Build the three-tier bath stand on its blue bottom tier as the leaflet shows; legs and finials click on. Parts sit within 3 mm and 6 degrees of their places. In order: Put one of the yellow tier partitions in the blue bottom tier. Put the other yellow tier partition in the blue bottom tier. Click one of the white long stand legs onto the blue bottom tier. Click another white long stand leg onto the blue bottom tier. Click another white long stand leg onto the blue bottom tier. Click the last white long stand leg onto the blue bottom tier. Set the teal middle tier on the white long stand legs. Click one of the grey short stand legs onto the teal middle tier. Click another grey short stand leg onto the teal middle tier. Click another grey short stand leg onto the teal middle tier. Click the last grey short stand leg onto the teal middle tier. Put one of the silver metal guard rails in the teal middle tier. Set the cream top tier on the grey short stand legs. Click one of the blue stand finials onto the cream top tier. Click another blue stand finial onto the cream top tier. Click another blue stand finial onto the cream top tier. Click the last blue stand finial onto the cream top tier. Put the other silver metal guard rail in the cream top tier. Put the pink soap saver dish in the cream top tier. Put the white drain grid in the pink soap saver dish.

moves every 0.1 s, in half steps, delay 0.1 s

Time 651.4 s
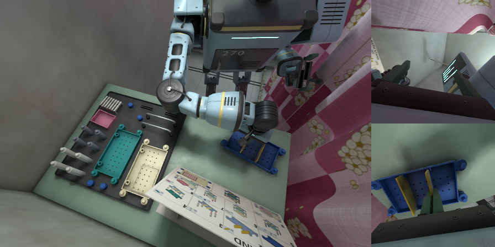C563 R558673317501600500417501555003e483623339 L614626367475419447510443582110e630670475

R498512501
R500500500
hold
hold
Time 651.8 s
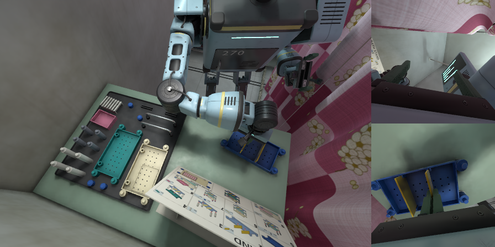C563 R558673317501600499416501555003e483623339 L614626368475419447510443582110e630670475

hold
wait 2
R498500501
R496502501
R496502501
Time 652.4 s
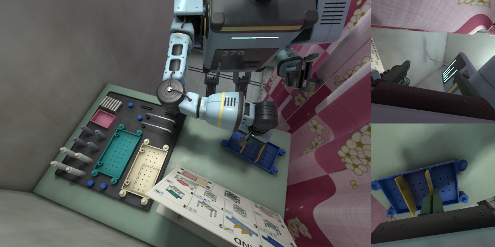C563 R558673317501600500417501555003e483623339 L614626367475419447510443582110e630670475

hold
R498502501
R499502498
R499504498
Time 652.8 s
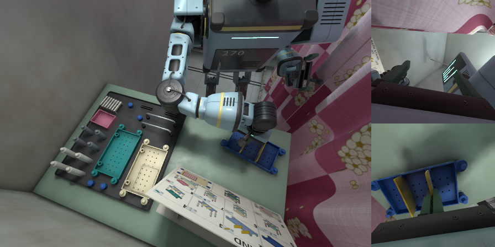C563 R558674317501600500416501555003e482623339 L614626367475419447510443582110e630670475

R502504499
R504502499
R504502499
R504502499
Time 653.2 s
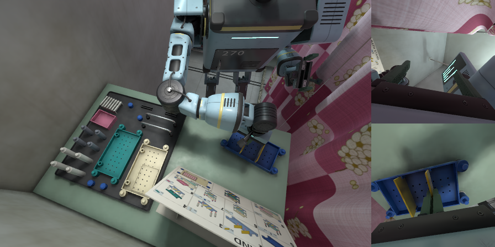C563 R558674317501600500417501555003e483624339 L614626367475419447510443582110e630670475

R505502503
R503502503
R501504504
R499504504
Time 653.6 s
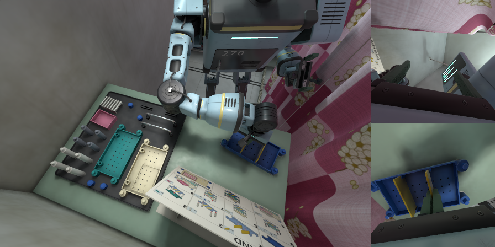C563 R558675317501600500417501555003e483624339 L614626367475419447510443582110e630670475

R497504503
R497502503
R497502503
R498502501
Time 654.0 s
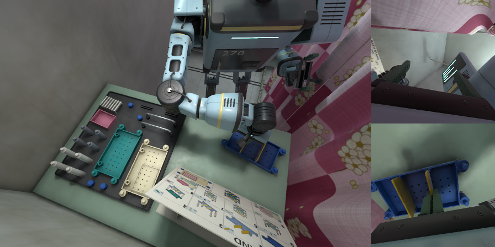C563 R558675318501600500417501555003e483624340 L614626367475419447510443582110e630670475

R499502498
hold
R501502497
hold
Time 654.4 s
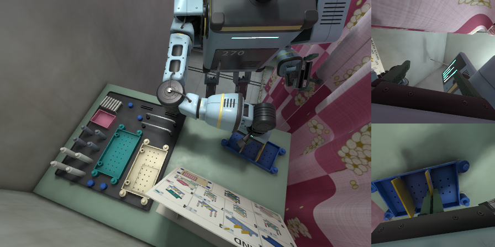C563 R558676318501600500417501555003e483624340 L614626367475419447510443582110e630670475

R500502500
hold
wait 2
R499504498
R499508498
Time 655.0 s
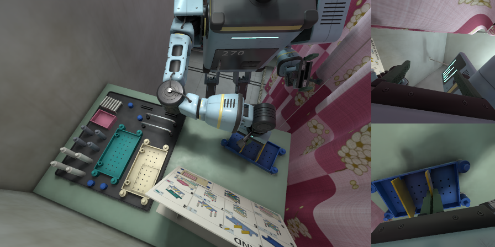C563 R558676318501600500417501555003e483625340 L614626367475419447510443582110e630670475

R500510500501502502500
R502510499
hold
R500500500
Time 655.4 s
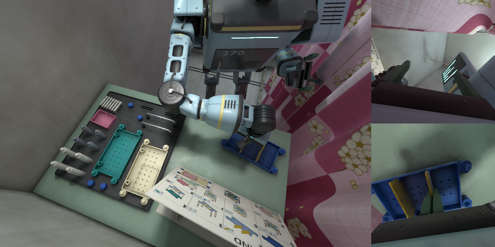C563 R558678318500600500417500556003e484625340 L614626368475419447510443582110e630670475

hold
hold
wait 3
R500500500500500500537
hold
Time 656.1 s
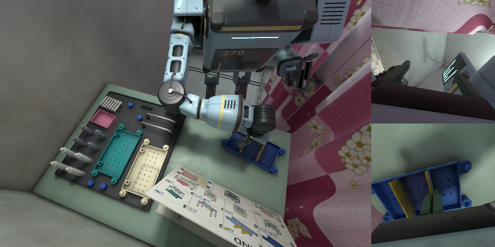C563 R558678318500600500417500556003e483625340 L614626367475419447510443582110e630670475

hold
hold
hold
hold
